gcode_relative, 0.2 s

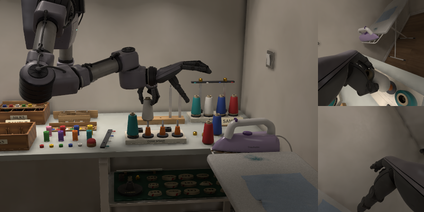R 506 -353 419, 80 -19 -57, 58 4 81, 96, tips 15 -12 123, 26 105 124, 5 106 125, -16 106 122, -40 102 103. L 391 250 205, 0 1 -100, -87 50 1, 36, tips 15 -20 124, 23 -71 125, 5 -71 125, -12 -43 55, -28 -40 50. Base. Camera 241 -1645 704, 10 96 -26, 99 -11 1

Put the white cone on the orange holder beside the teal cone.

T2 G91 G1 X-0.2 Y-0.4 Z-14.9 A0.0 B0.0 C0.0 S21.6
